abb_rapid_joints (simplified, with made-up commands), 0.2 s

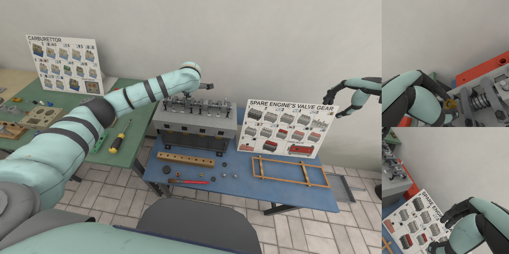R joints 52 100 -39 123 105 -69 53, 428 -329 1168, 0 0 -100, 98 21 0, 36, tips 12 15 104, 18 64 106, 3 63 105. L joints 64 31 -54 85 67 -112 116, 576 109 1007, 0 -1 -100, -92 -40 1, 7, tips 13 -26 104, 13 -54 105, 5 -36 61. Torso joints 337. Base. Head 9 51. Camera 89 11 1458, 59 10 -80, 16 -99 -1
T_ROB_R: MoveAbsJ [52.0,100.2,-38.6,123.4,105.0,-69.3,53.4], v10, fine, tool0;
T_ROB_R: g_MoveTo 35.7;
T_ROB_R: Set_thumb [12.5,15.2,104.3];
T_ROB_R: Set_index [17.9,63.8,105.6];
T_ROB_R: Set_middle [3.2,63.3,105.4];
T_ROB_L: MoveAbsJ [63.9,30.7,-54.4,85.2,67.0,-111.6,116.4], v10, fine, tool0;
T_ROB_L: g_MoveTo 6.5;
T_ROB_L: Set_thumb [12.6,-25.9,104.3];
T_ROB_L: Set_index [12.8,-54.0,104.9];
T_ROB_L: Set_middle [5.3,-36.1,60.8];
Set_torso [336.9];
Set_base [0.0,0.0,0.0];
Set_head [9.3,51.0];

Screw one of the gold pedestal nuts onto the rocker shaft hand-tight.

T_ROB_R: MoveAbsJ [52.1,100.2,-38.5,123.5,105.0,-69.4,53.6], v10, fine, tool0;
T_ROB_R: g_MoveTo 35.6;
T_ROB_R: Set_thumb [12.6,15.7,104.3];
T_ROB_R: Set_index [17.8,63.0,105.5];
T_ROB_R: Set_middle [3.2,62.5,105.3];
T_ROB_L: MoveAbsJ [64.5,28.6,-54.5,83.4,68.1,-117.5,124.1], v50, fine, tool0;
T_ROB_L: g_MoveTo 0.0;
T_ROB_L: Set_thumb [14.6,-45.9,97.2];
T_ROB_L: Set_index [15.8,-35.0,97.9];
T_ROB_L: Set_middle [5.4,-36.2,57.8];
Set_base [0.0,0.1,0.0];
Set_head [9.4,51.0];
